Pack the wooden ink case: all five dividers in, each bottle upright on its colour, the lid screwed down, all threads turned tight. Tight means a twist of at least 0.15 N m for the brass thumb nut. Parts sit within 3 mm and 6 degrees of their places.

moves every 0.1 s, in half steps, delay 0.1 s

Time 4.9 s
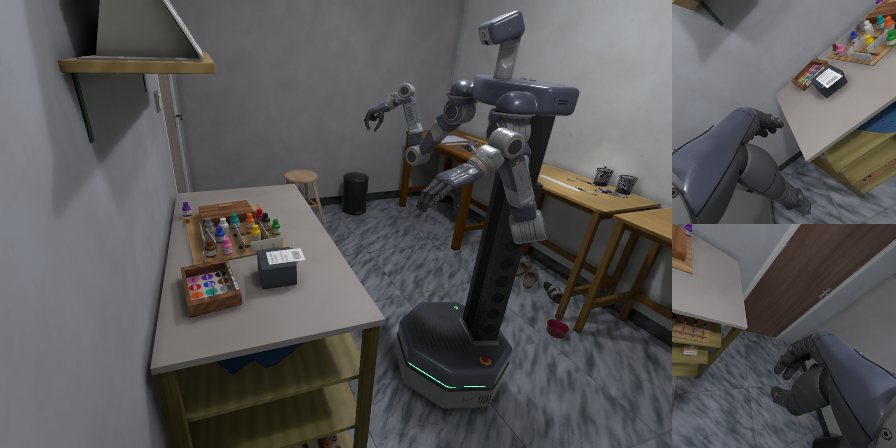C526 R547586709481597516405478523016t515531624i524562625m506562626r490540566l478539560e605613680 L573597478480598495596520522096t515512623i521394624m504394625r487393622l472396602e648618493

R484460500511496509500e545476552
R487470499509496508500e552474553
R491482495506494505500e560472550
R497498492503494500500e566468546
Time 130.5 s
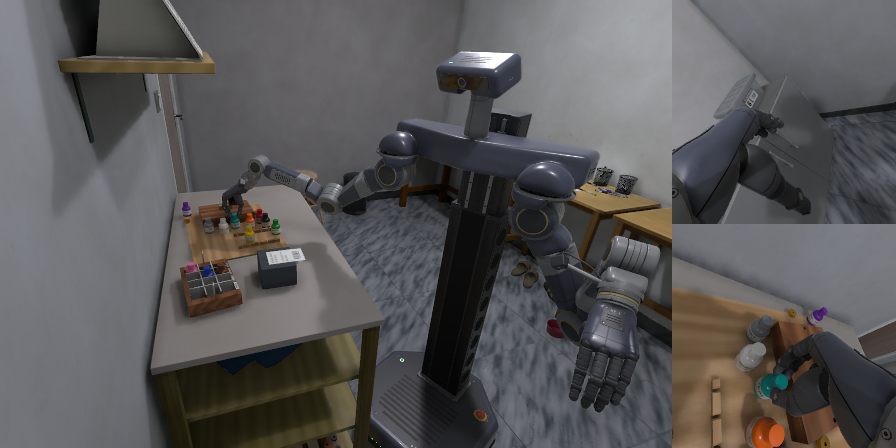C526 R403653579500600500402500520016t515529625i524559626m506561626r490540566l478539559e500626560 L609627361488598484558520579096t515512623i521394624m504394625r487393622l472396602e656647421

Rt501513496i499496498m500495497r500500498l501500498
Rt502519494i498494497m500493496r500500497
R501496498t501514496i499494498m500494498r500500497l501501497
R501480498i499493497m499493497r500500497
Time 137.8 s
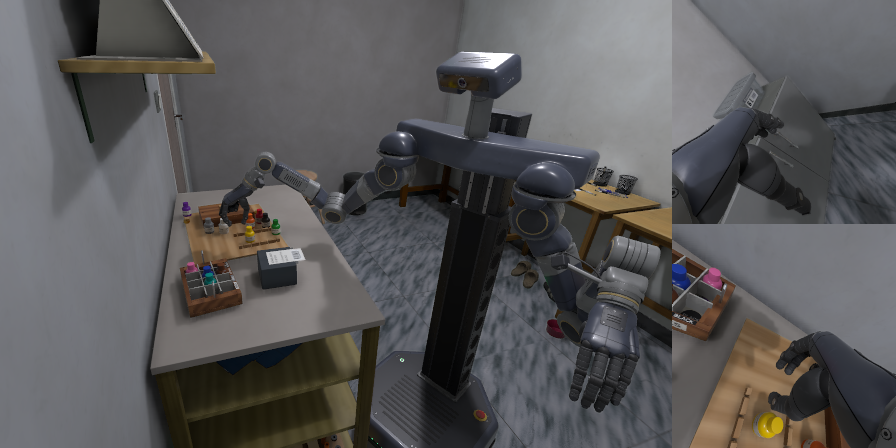C526 R416642547500600499404500473032t515523624i523570625m506571625r490540566l478539559e505632559 L609627361488598484559520579096t515512623i521394624m504394625r487393622l472396602e656647421

R511502618501478498500
R509500609501480498500
R508500594500482500500
R508502579502486501500
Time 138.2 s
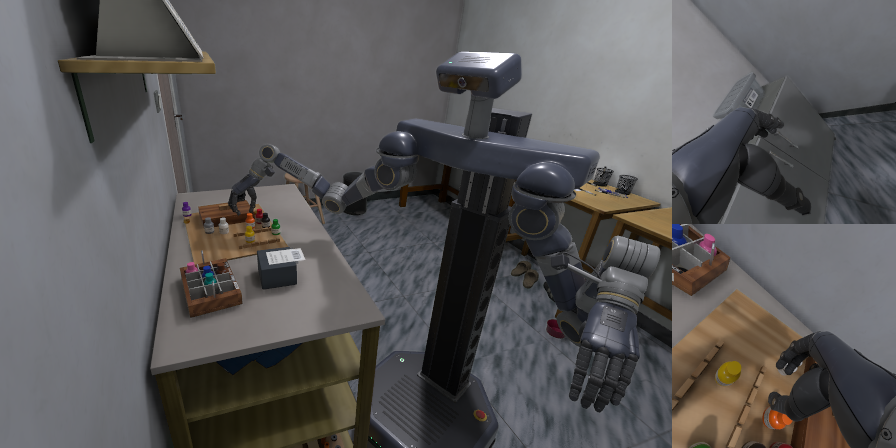C526 R417643571501600499409500458032t515523624i523570625m506571625r490540566l478539559e505625566 L609627361488598484558520579096t515512623i521394624m504394625r487393622l472396602e656647420

R509508560502490501500
R506516539500492500500
R503514521
R502506507
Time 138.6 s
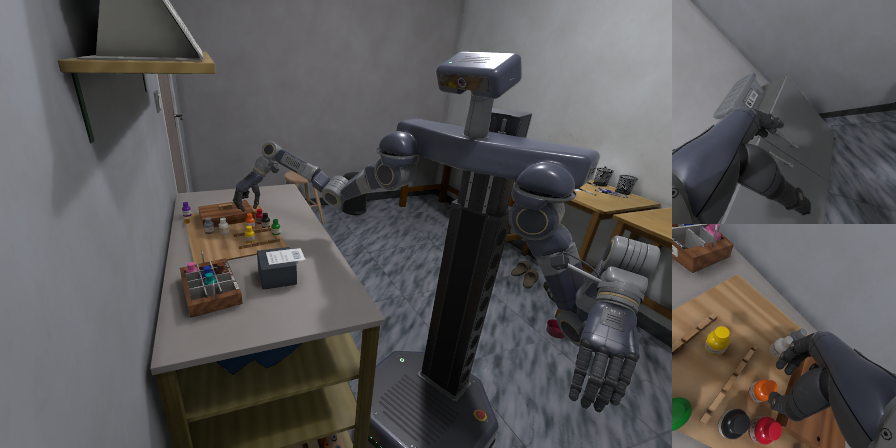C526 R418646580501600499412500453032t515523624i523570625m506571625r490540566l478539559e505622569 L609627361488598484559520579096t515512623i521394624m504394625r487393622l472396602e656647420

R503500500502500501500
hold
hold
R503502500
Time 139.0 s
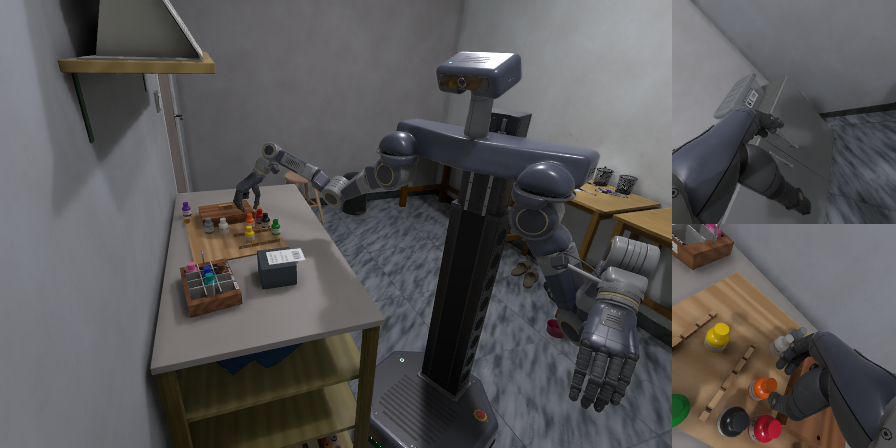C526 R418646581500600500412500453032t515523624i523570625m506571625r490540566l478539559e505622569 L609627361488598484558520579096t515512623i521394624m504394625r487393622l472396602e656647420

R504510498i500499500m500499500
R504520498t500503500i500498500
R503530500t501510498i500495499m500496499r500500498l501500498
R503528500t500504500i500495500m500495500r499500500l501500500
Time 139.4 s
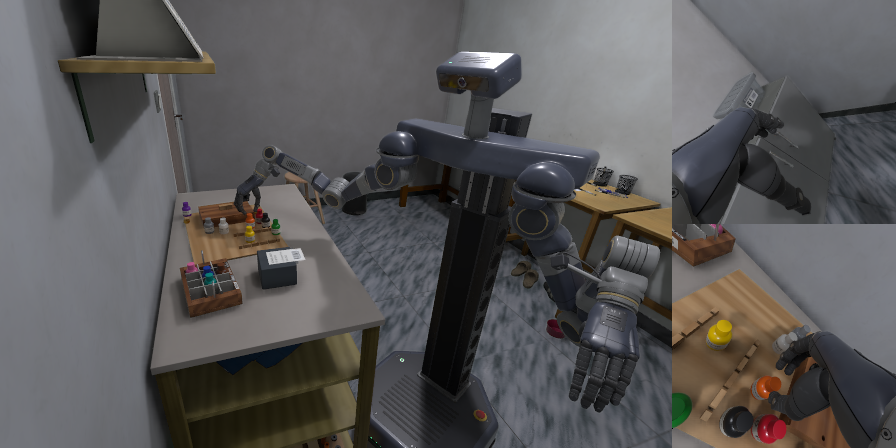C526 R418650580500600500412500453026t515527624i523568625m506569625r490540566l479539559e506624568 L609627361488598484559520579096t515512623i521394624m504394625r487393622l472396602e656647420

R503520500t500503500i500496500r500500501
R502510501i500497500m500496500r500500501
Rt499502500i500496500m500495500
Rt499503500i500496500
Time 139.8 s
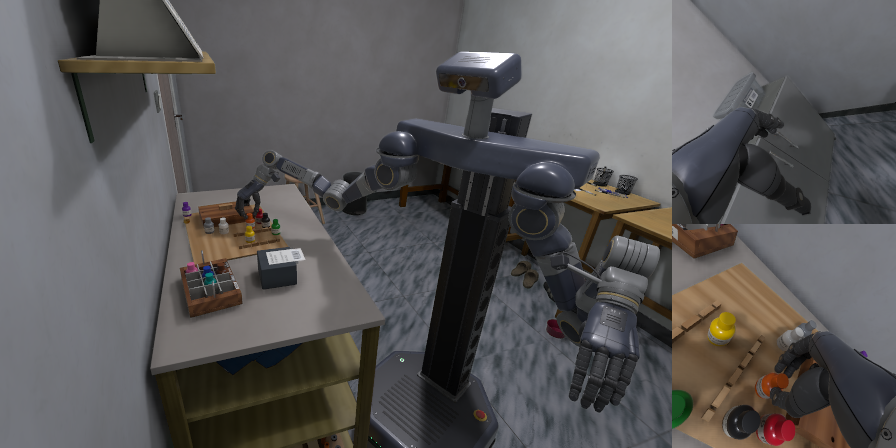C526 R418654580500600500412500453018t515530624i524563625m506563625r490540566l479539559e506625567 L609627361488598484558520579096t515512623i521394624m504394625r487393622l472396602e656647420

Ri500496500m500496500
Rt500498500i500495500m500501500
Ri500497500
Rt501508498i499498499m500496498r500500499l500500499
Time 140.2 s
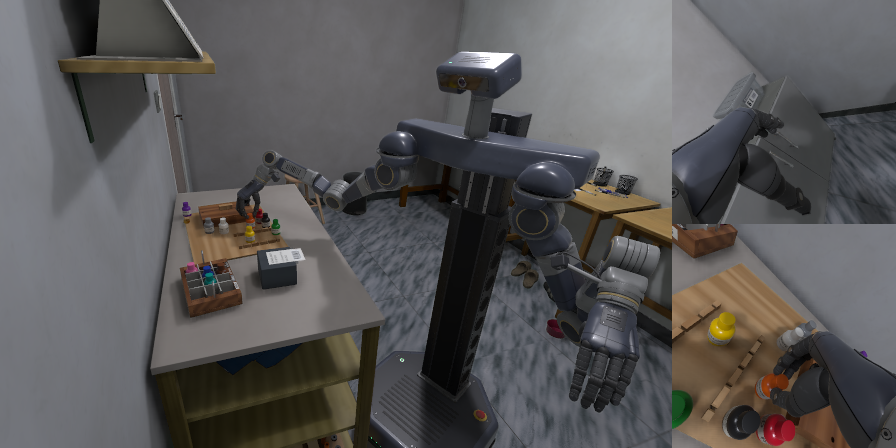C526 R418653580500600500412500453017t515528624i524559626m506563625r490540566l479539559e506625567 L609627361488598484558520579096t515512623i521394624m504394625r487393622l472396602e656647420

Rt502516496i499497498m500493497r500500497l500500497
Rt501511498i500498499m500495499
R501488498t501510498i500496499m500495499r500500497l501500497
R503470497t500511497i499494498m500493498r500500497
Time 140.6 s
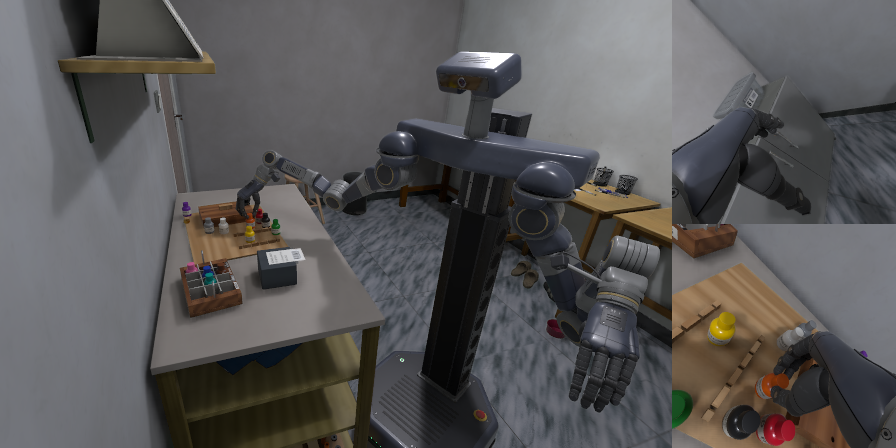C526 R418653580500600500412500453014t515532624i524560625m506562625r490540563l479539556e506625567 L609627361488598484558520579096t515512623i521394624m504394625r487393622l472396602e656647420

R500456484502502501500t501512496m500492497r500500497l501501498e499490507
R498448466502506501500t501513496i499493498m499491497r500500497l500500498e497494503
R493446444500510500500i499494498r500500497l500500498e492502493
R490446423500514500500l500500498e486504485
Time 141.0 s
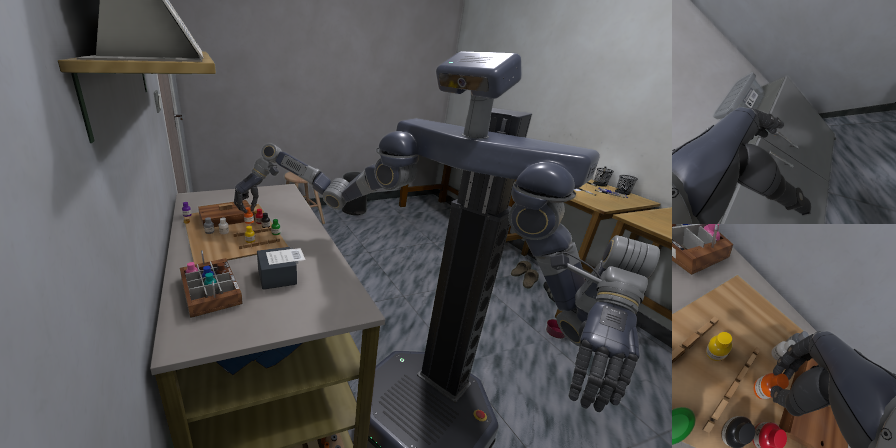C526 R417643573500600500410500456013t515532624i524559625m506561626r490540559l479540554e505624567 L609627361488598483558520579096t515512623i521394624m504394625r487393622l472396602e656647420

R489448406500516500500
R487454393500518500500t501516495i498494498m500491496r500501498l500501498
R485466383498520499500t501518494i498493497m500490495
R484476378498522499500t501520493i498492497m500489495l500501499
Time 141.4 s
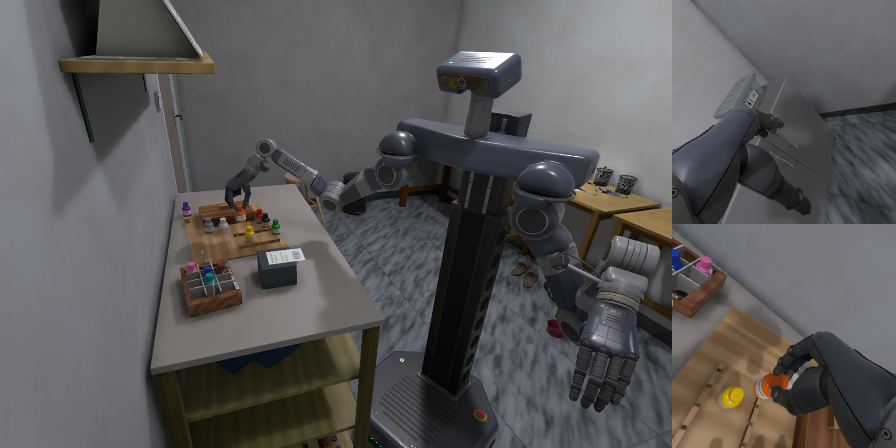C526 R414633550500600501405500469012t515532624i523559625m506561625r490540557l479541551e501626561 L609627361488598484558520579096t515512623i521394624m504394625r487393622l472396602e656647421

R484484375499522502500r499501499l500501499
R484486375499522502500e466498457
R483484376500522500500r500502499
R483482376500522500500
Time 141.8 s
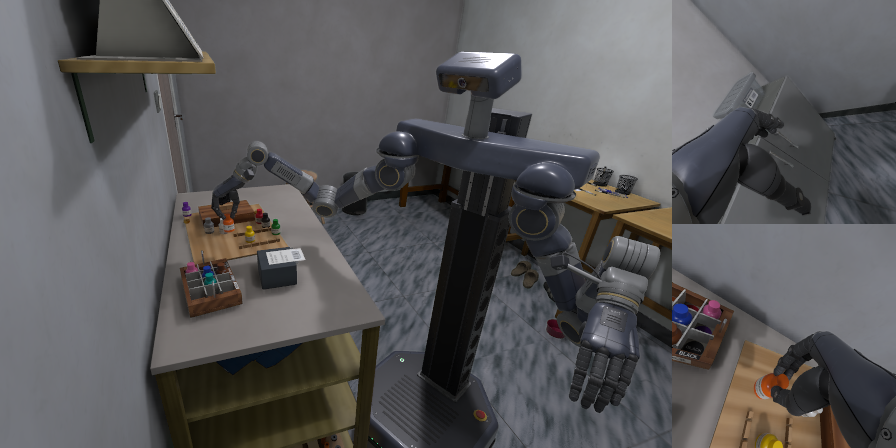C526 R410630520500600501401500487012t515532624i523558625m506560625r490542556l478542551e493625551 L609627361488598484558520579096t515512623i521394624m504394625r487393622l472396602e656648420

R484486375499522502500
R484488375499522502500
R483494376500522500500
R483502376500522500500e463466420
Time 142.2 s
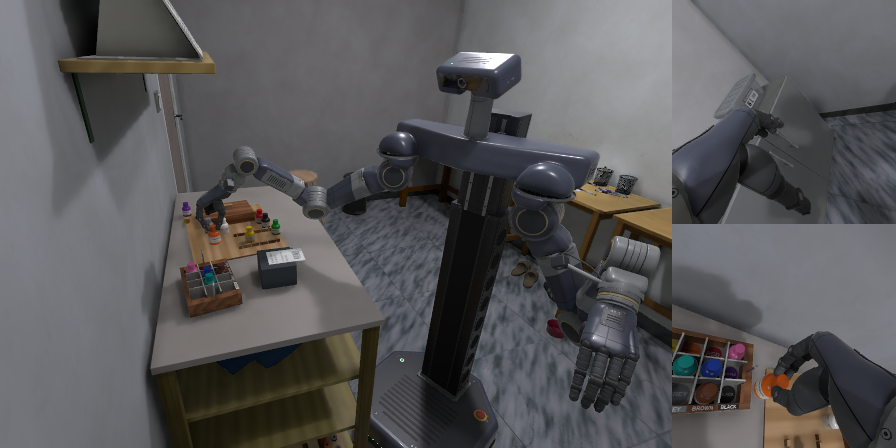C526 R406628495500600500400500502012t515532624i523558625m506560625r490543556l478542551e484620535 L609627361488598484558520579096t515512623i521394624m504394625r487393622l472396602e656647420

R485510383499520502500e472468423
R487516396499520502500
R488522413499516502500
R491530428499512502500
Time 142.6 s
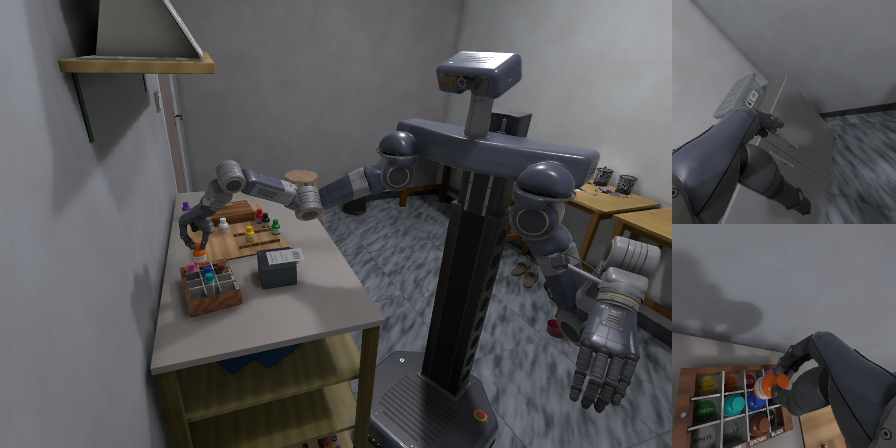C526 R403632472500600500401500516012t515532624i523558625m506560625r490543556l478542550e480614518 L609627361488598484558520579096t515512623i521394624m504394625r487393622l472396602e656647421

R494536455500508500500
R500538482500504500500
R501528498
hold
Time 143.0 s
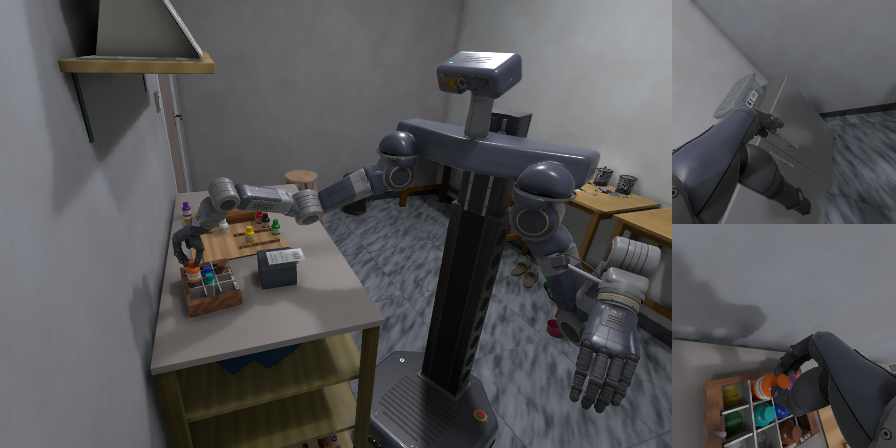C526 R402640466500600500402500520012t515532624i523558625m506560625r490543556l478542550e480616513 L610627361488598484558520579096t515512623i521394624m504394625r487393622l472396602e656647421

Rt500519494i499493498r499501500
hold
R502500501
R502504501502500501500
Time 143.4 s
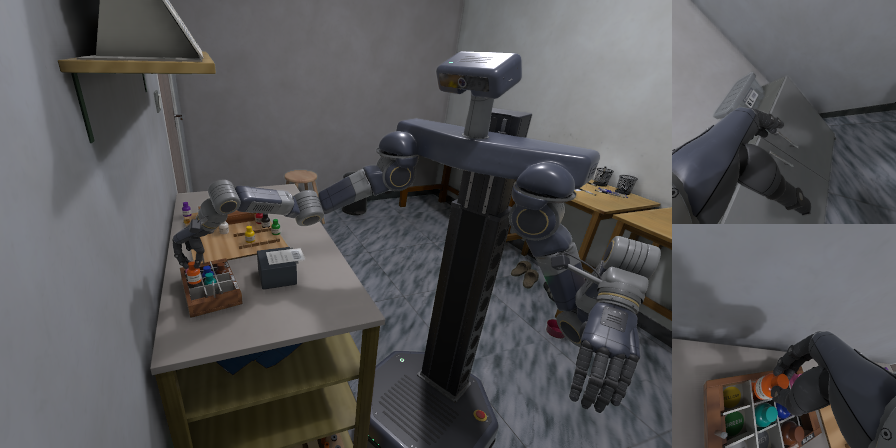C526 R402640466500600500402500520012t515532624i523558625m506561626r490543556l478542550e480616513 L610627361488598484558520579096t515512623i521394624m504394625r487393622l472396602e656647421

R502510501506500502500
R503514500507500504500
R503518500
R502522501
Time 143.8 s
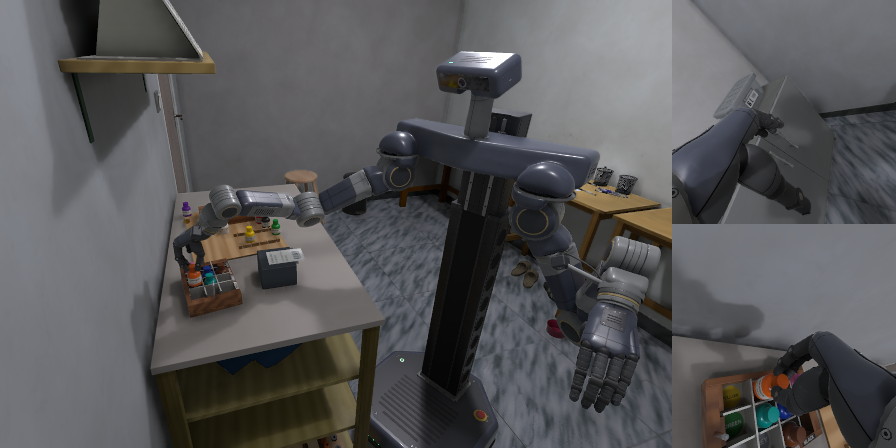C526 R402643466498600504402497520012t515532624i524558625m506561626r490543556l478542550e481617513 L610627361488598484558520579096t515512623i521394624m504394625r487393622l472396602e656647421

R500528503
R502532501m499488494
R502532501
R502526501
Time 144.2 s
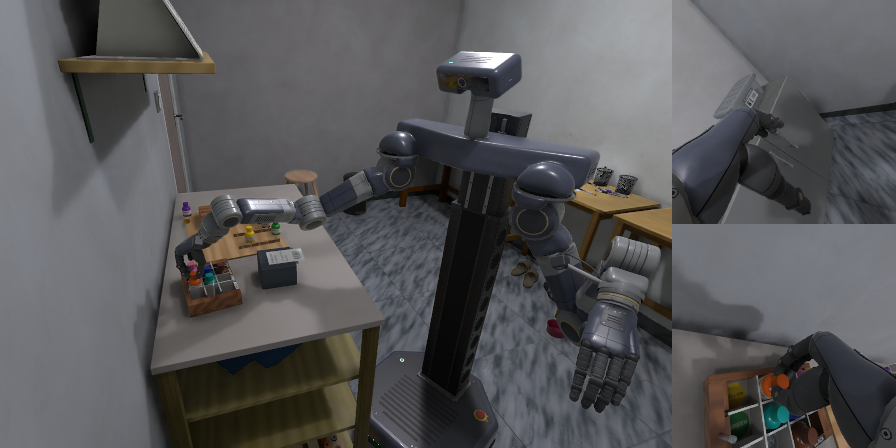C526 R402650466498600504402497520012t515532624i523558625m505560625r490543556l478542550e483620513 L610627361488598484558520579096t515512623i521394624m504394625r487393622l472396602e656647421

R502518501
R502508501
hold
R502502501
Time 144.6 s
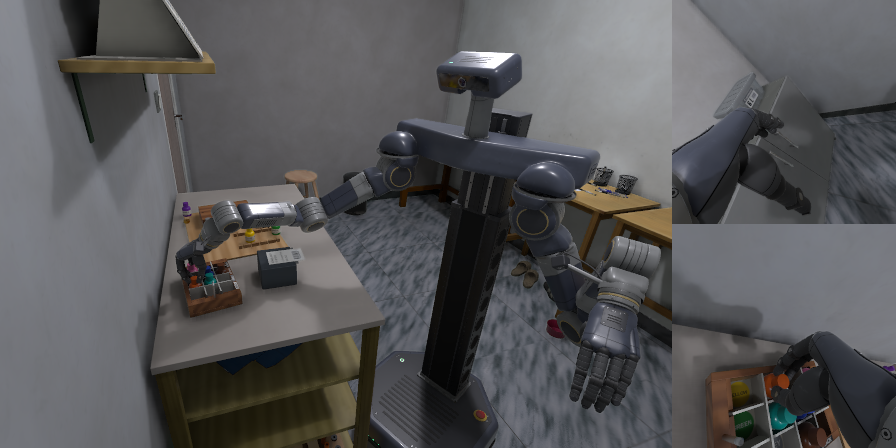C526 R402652466498600504402497520012t515532624i523558625m505560625r490543556l478542550e483621513 L610627361488598484558520579096t515512623i521394624m504394625r487393622l472396602e656647421

hold
Rt500518494m500489495
Rt500509498i500497499m500495498
R502500501t500499500i500501500m500500501
Rt500498500i500502500m500501500
R502500501t500497500i500503500m500503500
Rt500497500i500504500m500504499
hold
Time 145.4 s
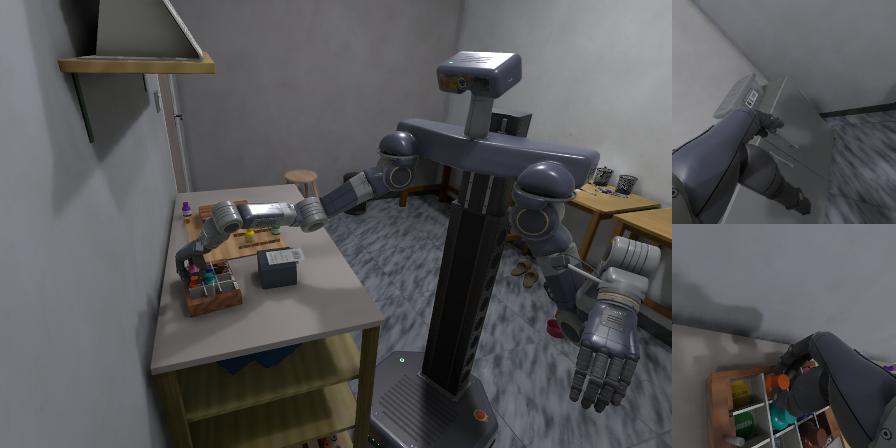C526 R402652466498600504402497520019t515529624i524562625m505564625r490543556l478542550e483621513 L609627361488598484558520579096t515512623i521394624m504394625r487393622l472396602e656647421

Ri500503500r500499502l500499501
R502484504i500503500m501501500r500498506l501498505
R502462504r500499504l500499504e489480504
R500450524r500498506l500500504
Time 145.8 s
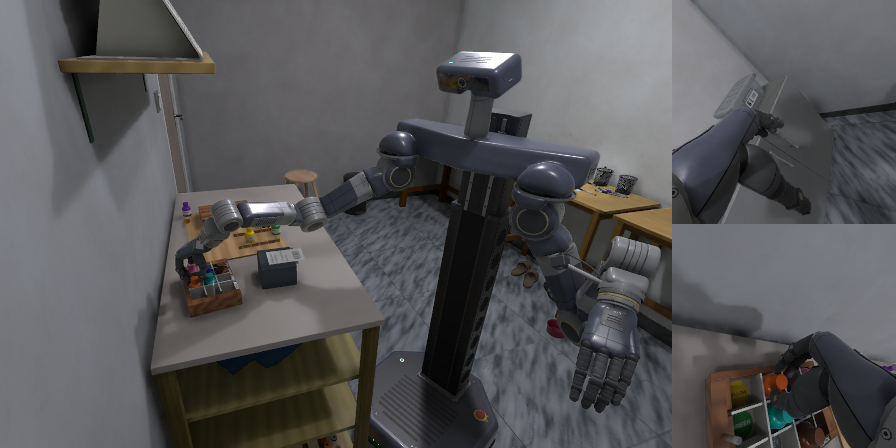C526 R402649466498600504402497520023t515527624i524566625m506566625r490542560l478540554e482620514 L610627361488598484558520579096t515512623i521394624m504394625r487393622l472396602e656647421

R499454552i500501500m500501500r500499505l500499504
R496464581498500499500t500496500i500505500m500505500r500498503l501499504
R493474605r500500502
R493484621498500499500
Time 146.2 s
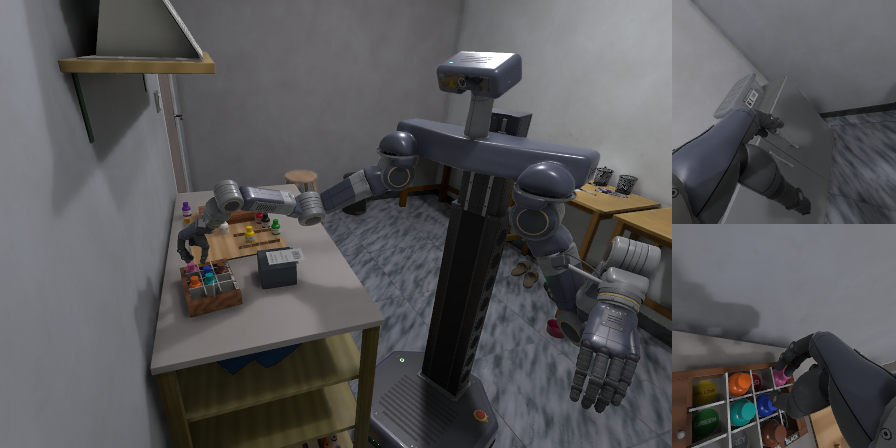C526 R401641482498600503402498520030t515525624i524570625m506570625r490540565l478539559e482620524 L610627361488598484558520579096t515512623i521394624m504394625r487393622l472396602e656647421

R494490629498500499500e518514574
R494496632l500500501e521512574
R494502632498500499500e525510566
R494506632e525508559
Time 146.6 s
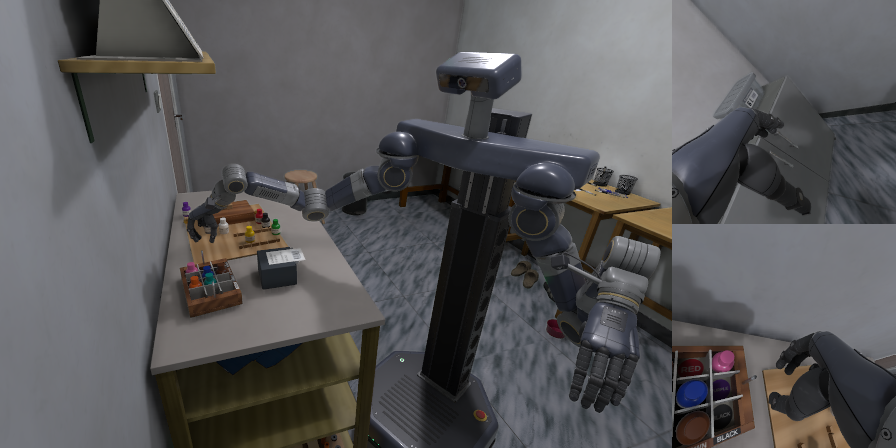C526 R399640511499600502402499520032t514523624i524571625m506571625r490540566l478539560e487623540 L609627361488598484558520579096t515512623i521394624m504394625r487393622l472396602e656647420

R493506634
R493506634497500500500
R494504632
R495504625
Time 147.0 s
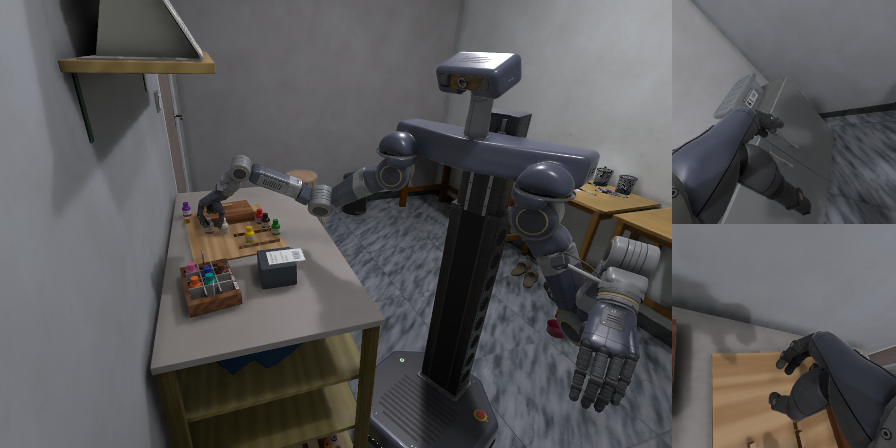C526 R396642543500600500402500520032t514523624i524571625m506571625r490540566l478539560e492623551 L609627361488598484558520579096t515512623i521394624m504394625r487393622l472396602e656647421

R494504617500500500500
R496504602
R496504587e505480528
R499510565
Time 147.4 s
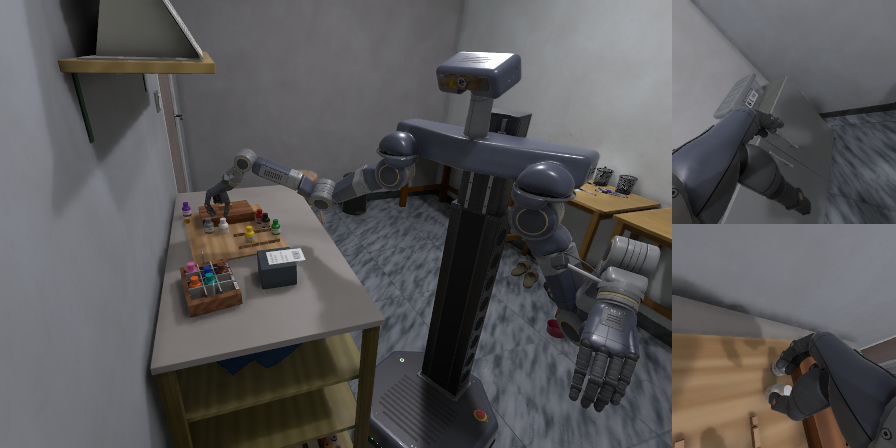C526 R395643562500600500402500520032t514523624i524571625m506571625r490540566l478539560e493620557 L609627361488598484559520579096t515512623i521394624m504394625r487393622l472396602e656647420

R500518543
R501516520
R502506507
hold
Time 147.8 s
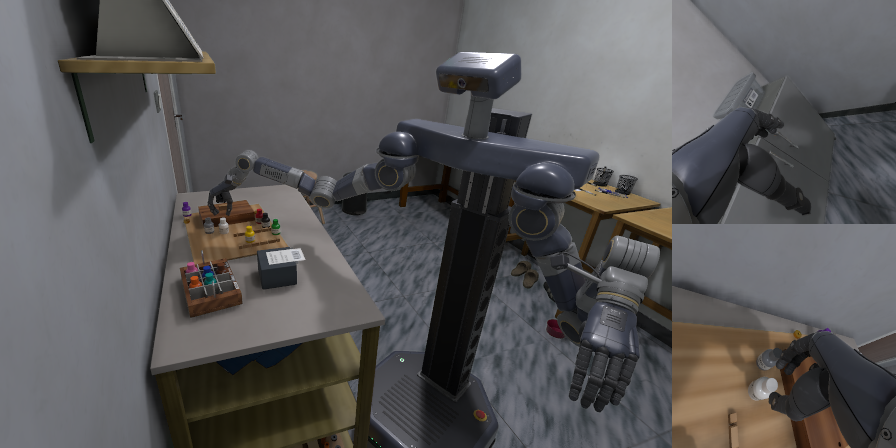C526 R395646568500600500402500520032t514523624i524571625m506571625r490540566l478539560e494619559 L609627361488598484559520579096t515512623i521394624m504394625r487393622l472396602e656647420

R503498500
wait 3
R503498497
hold
R503498500498500499500
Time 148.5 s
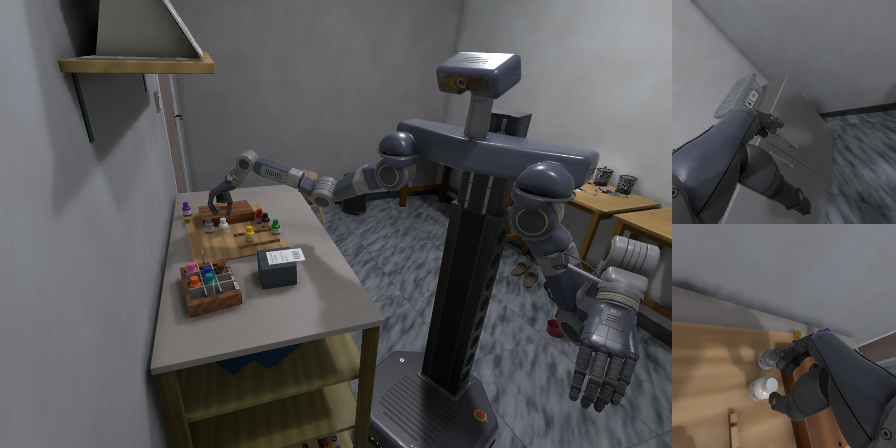C526 R395646568500600500402500520032t514523624i524571625m506571625r490540566l478539560e494620558 L609627361488598484558520579096t515512623i521394624m504394625r487393622l472396602e656647420

hold
hold
R503506500
R503514500502500501500t501502500i500498500m500498500
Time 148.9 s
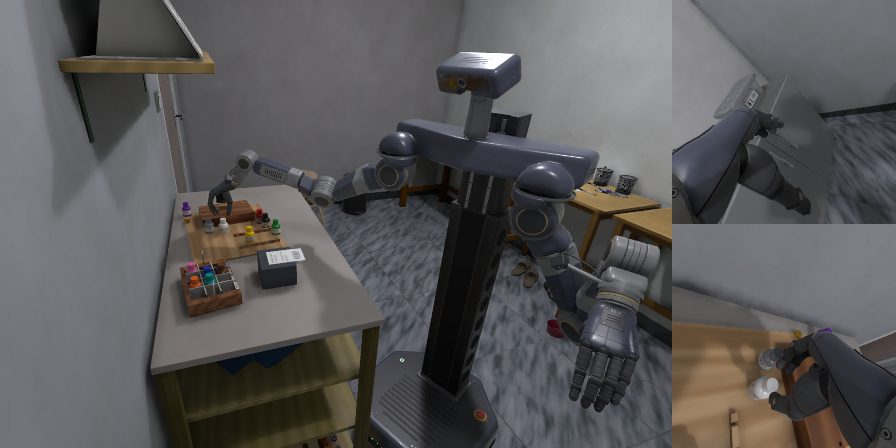C526 R395647568500600500402500520032t514523624i524571625m506571625r490540566l478539560e494619558 L609627361488598484558520579096t515512623i521394624m504394625r487393622l472396602e656647420

R502524501t501506499l501500499
R502528501t500503500i500498500m500497500l501500500
R503524500t500504500i500496500m500495500
R503516500i500496500
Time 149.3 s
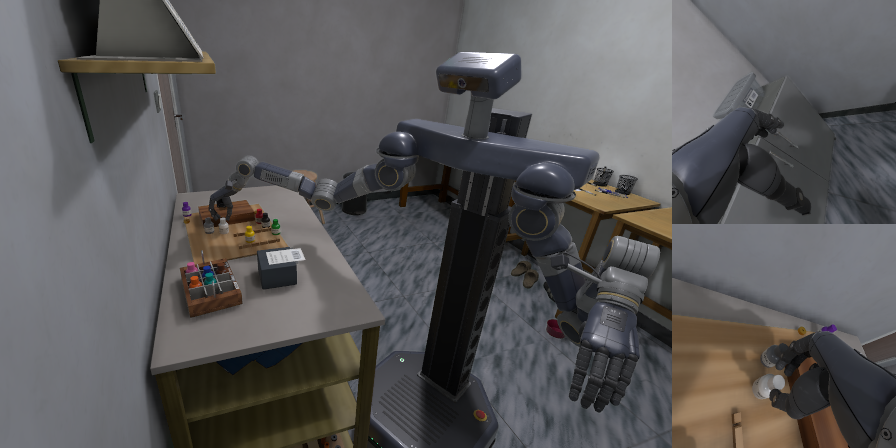C526 R395653568500600500402500520025t515528624i524568625m506567625r490540566l479539559e495622558 L609627361488598484558520579096t515512623i521394624m504394625r487393622l472396602e656647420

Rt500504500i500496500m500495500
Rt500504500i500496500m500495500
Ri500496500m500495500
Rt500499500i500496500m501500500
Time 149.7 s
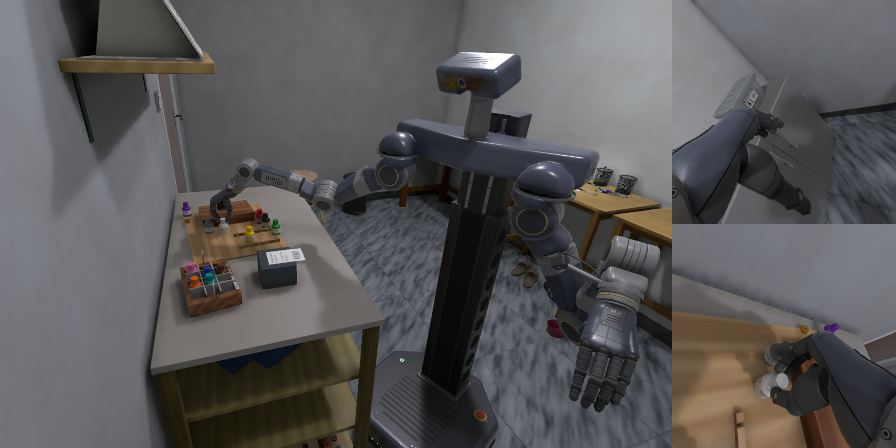C526 R395653568500600500402500520016t515531625i524563625m506562626r490540566l479539560e495623557 L609627361488598484558520579096t515512623i521394624m504394625r487393622l472396602e656647420

Ri500496500m500501500
Ri500495500
Rt500504499i500499500m500498499
Rt501511497i499498499m500495498r500500498l500500498
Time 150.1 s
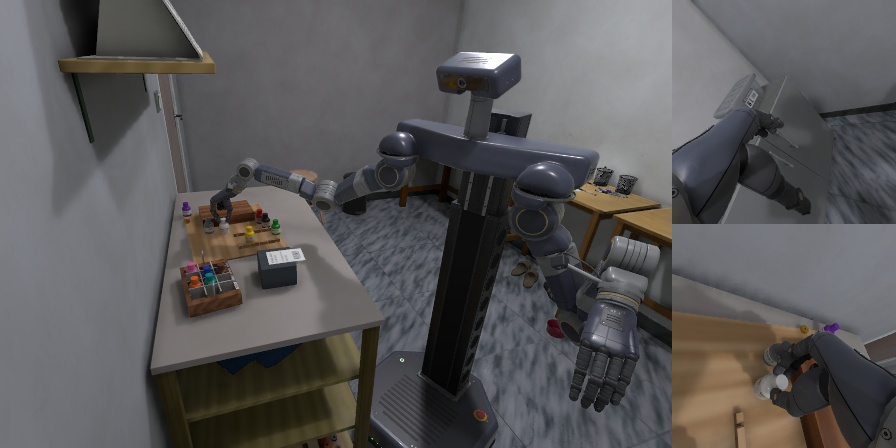C526 R395653568500600500402500520017t515529624i524559626m506563625r490540566l479539560e495623557 L609627361488598484558520579096t515512623i521394624m504394625r487393622l472396602e656647420

R503496500m500495498r500500497
R503482500i499496498m500495498l501500497
R503464497t501511497i499494498m500494498r500500497
R507456477499500502500t501513497i499493498m499493498r500500497l501501498
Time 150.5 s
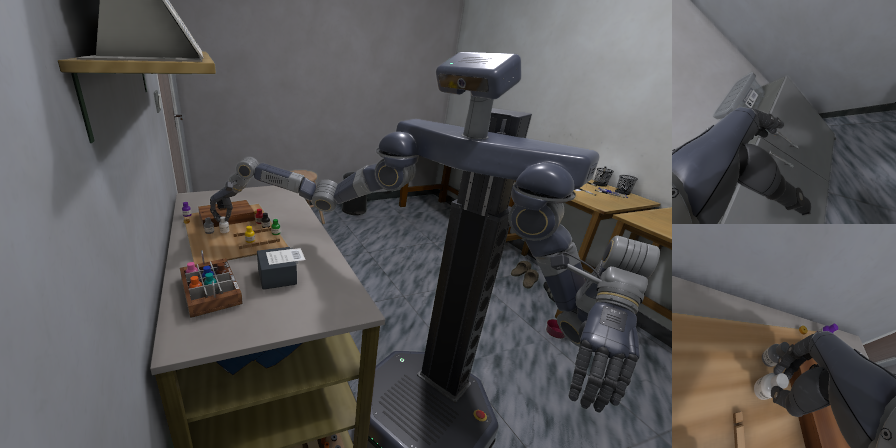C526 R395650568500600500402500520014t515532624i524560625m507561625r490540563l479539557e495621558 L609627361488598484559520579096t515512623i521394624m504394625r487393622l472396602e656647420

R515458452499498502500l500500498
R523468427500496500500r500500497l500500498
R529474409501496498500t501513496m500493497l500500498e505518488
R534478394500494500500r500501497l500501498e503520484
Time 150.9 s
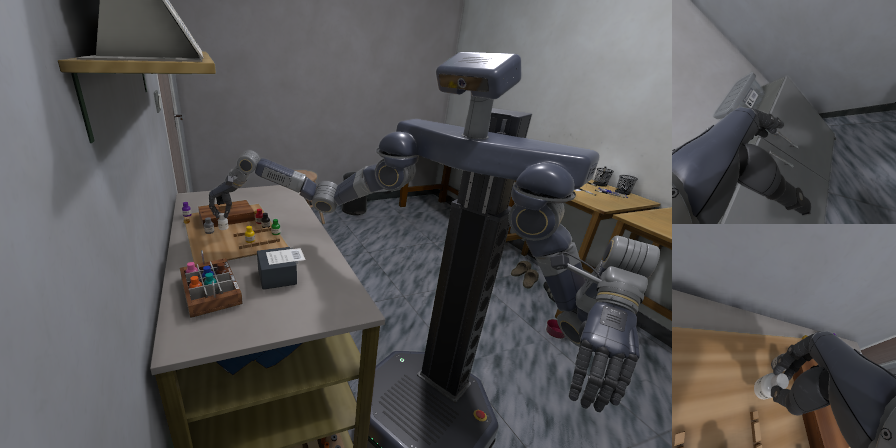C526 R399643553499600500402499518013t515532624i524560625m506561625r490540559l479540554e496624556 L609627361488598484558520579096t515512623i521394624m504394625r487393622l472396602e657647420

R536478385500494500500t501515495i499493497m500492496l500501498e500518476
R537478381498494499500t501517494i498492497m500491496r500501498l500501498e494514471
R535478380498494499500t501518494i498491497r500501499e486510467
R535478380498494499500r500501499l500501499e483506464
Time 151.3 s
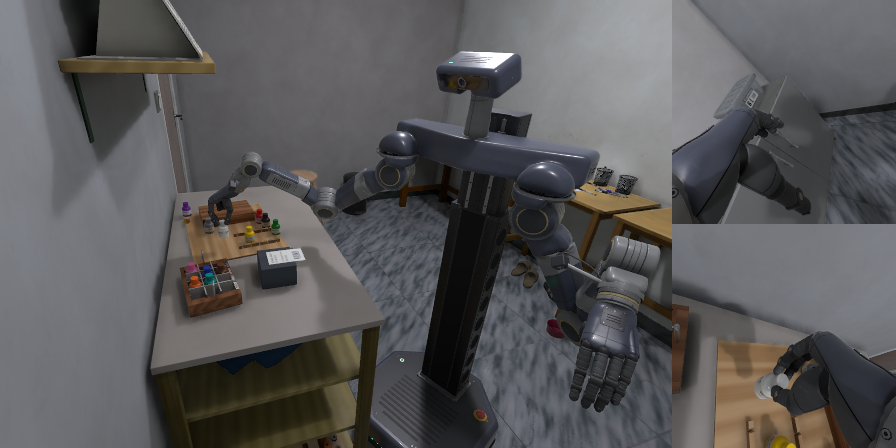C526 R407638528499600500401499514012t515533624i524559625m506561625r490541557l478541552e495628550 L609627361488598484558520579096t515512623i521394624m504394625r487393622l472396602e656648420

R537476381500494500500r500501499e479498460
R537478381500494500500e477494456
R538480380500494500500e474492454
R535484380498494499500
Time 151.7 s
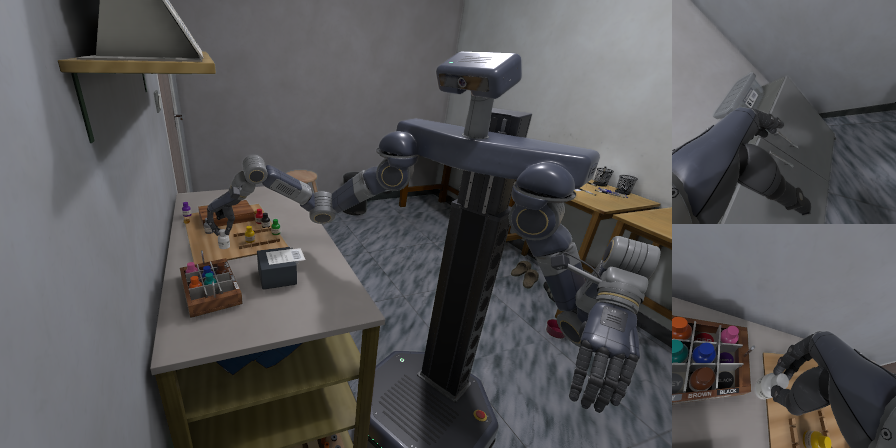C526 R415634501499600500400499509012t515533624i524559625m506561625r490542556l478542551e490628541 L609627361488598484558520579096t515512623i521394624m504394625r487393622l472396602e656647421

R536490383498494499500
R533496391500494500500
R530504401500494500500t500512496i499495498m500493497r499501499
R525514419e491496458
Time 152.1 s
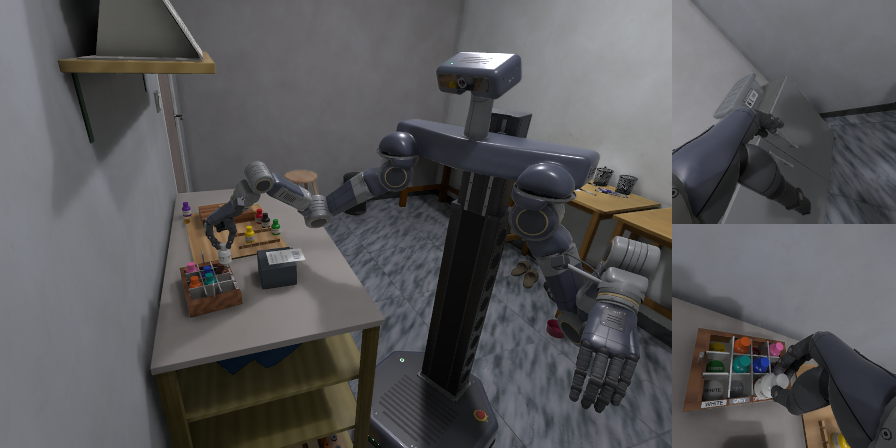C526 R422633477499600500400499505013t515532624i524559625m506561625r490542556l478542551e486626529 L609627361488598484558520579096t515512623i521394624m504394625r487393622l472396602e656647420

R522522435498496499500
R514526456
R508528475500498500500
R504516490
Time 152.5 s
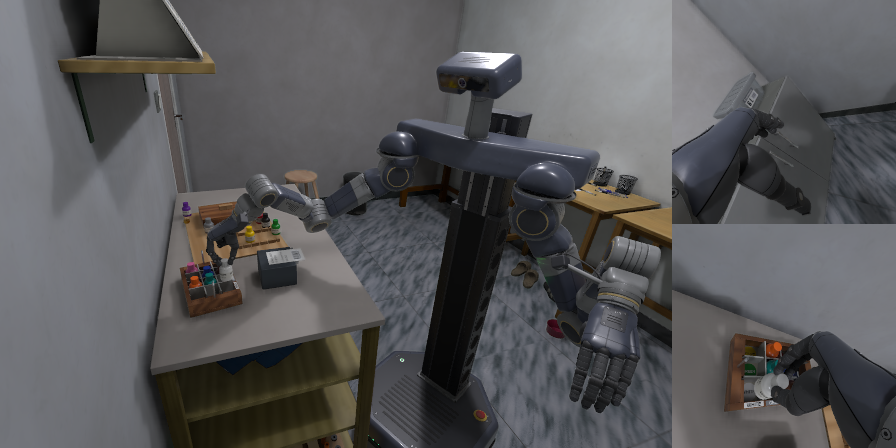C526 R425639466500600500400500503013t515532624i524559625m506561625r490543555l478542551e487628524 L610627361488598484558520579096t515512623i521394624m504394625r487393622l472396602e656647421

R503504497
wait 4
R500498503
hold
R502498504
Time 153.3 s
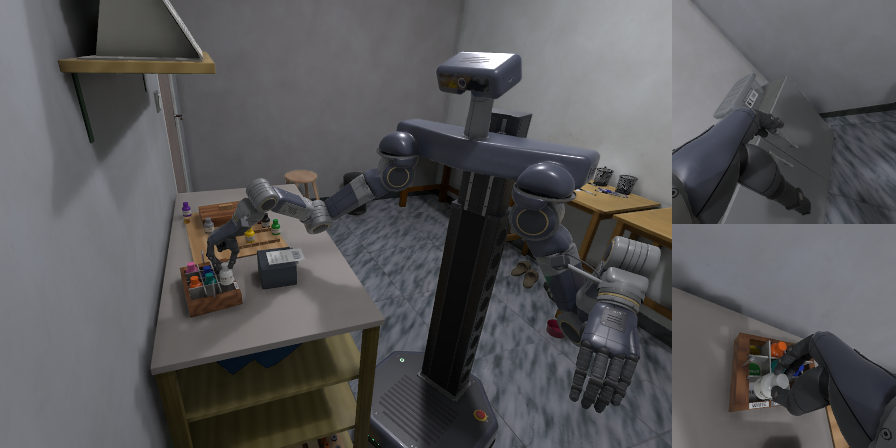C526 R425640466500600500400500503013t515532624i524559625m506561625r490543555l478542551e487628523 L610627361488598484558520579096t515512623i521394624m504394625r487393622l472396602e656647421

hold
R500500503
hold
R502502501502500501500
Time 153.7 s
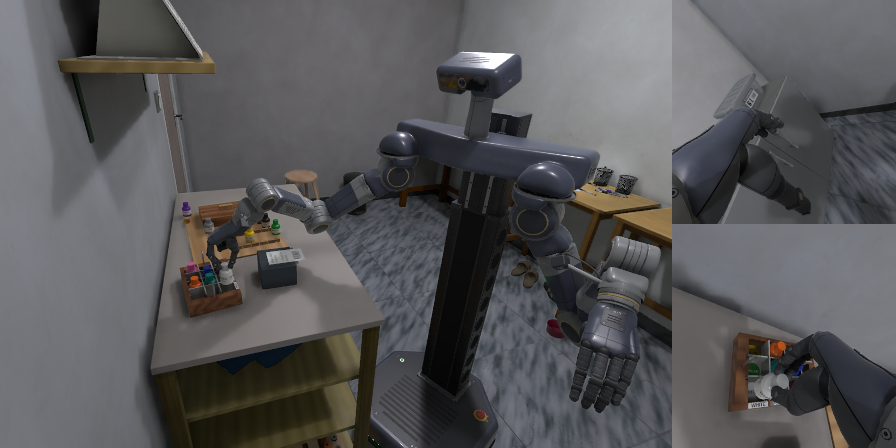C526 R425640466500600500400500503013t515532624i524559625m506561625r490543555l478542551e487628524 L610627361488598484558520579096t515512623i521394624m504394625r487393622l472396602e656647421

R503508500503500503500
R501514498503500503500
R500518500
R502522501500500503500
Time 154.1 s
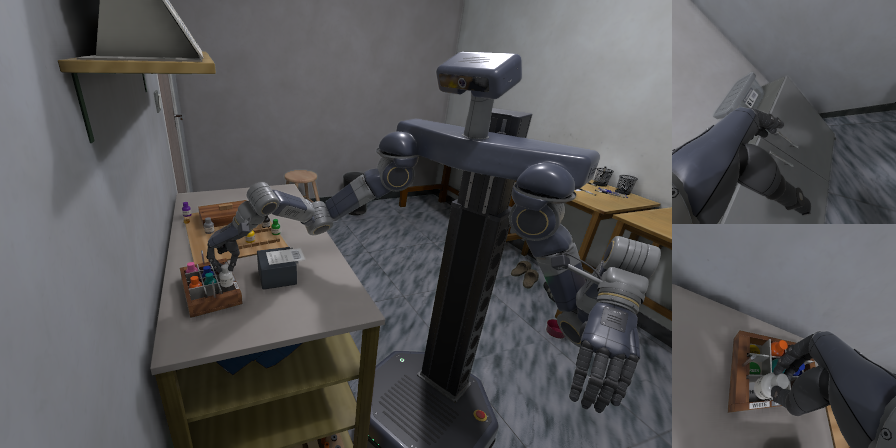C526 R425643466498600502400498503013t515532624i524559625m506561625r490543555l478542551e488630524 L610627361488598484558520579096t515512623i521394624m504394625r487393622l472396602e656647421

R502528501
R502532501
R500532503
R500528503
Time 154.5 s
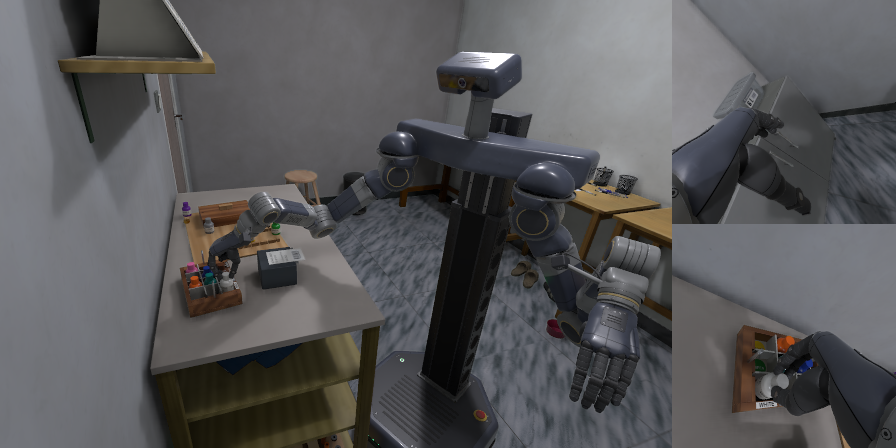C526 R425650466497600502400497503013t515532624i524559625m506561625r490543555l478542551e491633524 L610627361488598484558520579096t515512623i521394624m504394625r487393622l472396602e656647421

R502518501
R502510501
hold
Rt501514496i499494498m500492497
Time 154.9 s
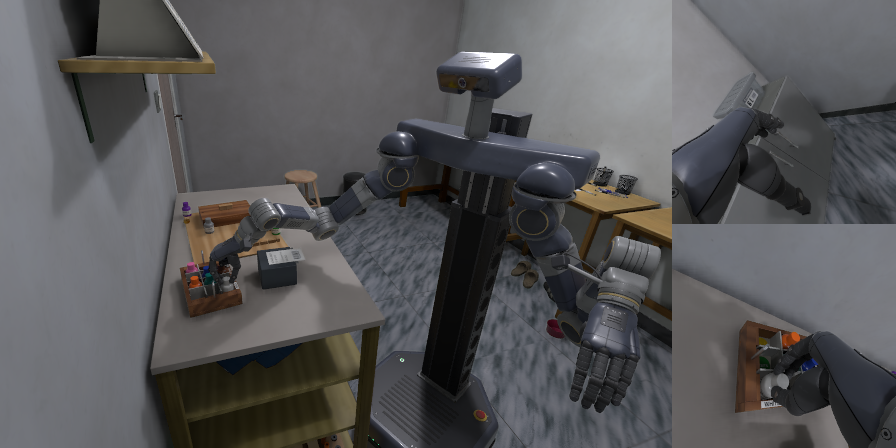C526 R425652466497600502400497503013t515532624i524559625m506561625r490543555l478542551e492635525 L610627361488598484558520579096t515512623i521394624m504394625r487393622l472396602e656647421

Rt501516495i499493498m500491496
Rt501518494i499492497m499490495
Rt500509498i499496499m500495498
R502500501t500499500i500501500m500500501e496494505
Rt500498500i500502500m500502500
Rt500497500i500503500m500503500
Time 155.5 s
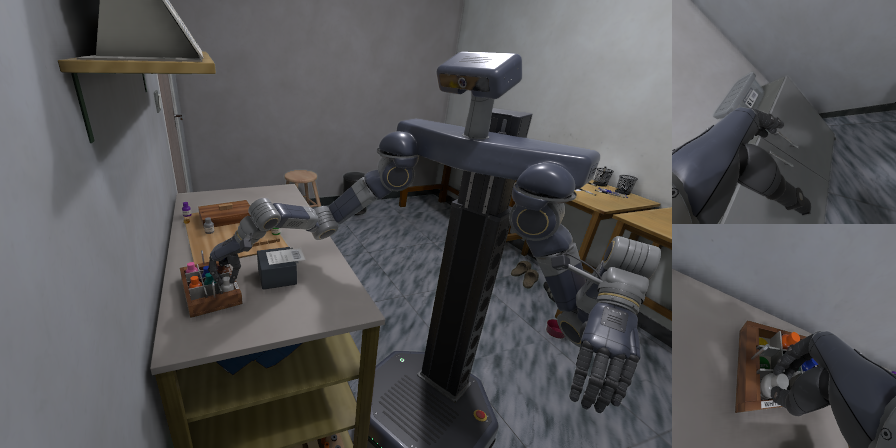C526 R425652466497600502400497503016t515530624i524560625m506562626r490543555l478542551e492634525 L610627361488598484558520579096t515512623i521394624m504394625r487393622l472396602e656647421

Ri500503500m500503500
Rt500498500m500502500
Rt500499500i500503500m500502500r500499502l500499501
R503486503r500498506l500500503
R502466504r500499504l500499504
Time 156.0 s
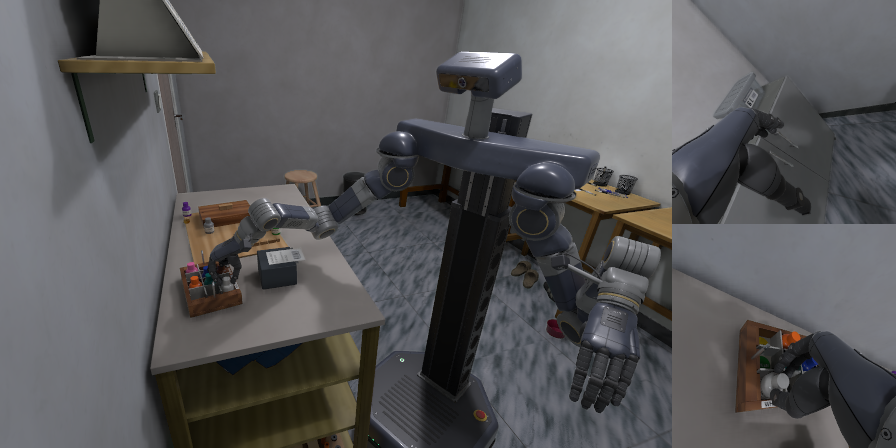C526 R425652466497600502400497503022t515528624i524564625m506565625r490542557l478541552e491634525 L610627361488598484558520579096t515512623i521394624m504394625r487393622l472396602e656647421

R501454520500494500500i500501500r500499507l501498506
R502452547500484500500
R500464577498474499500t500495500i500505500m500505500r500499504
R500480601500464497500r500500502l500500502
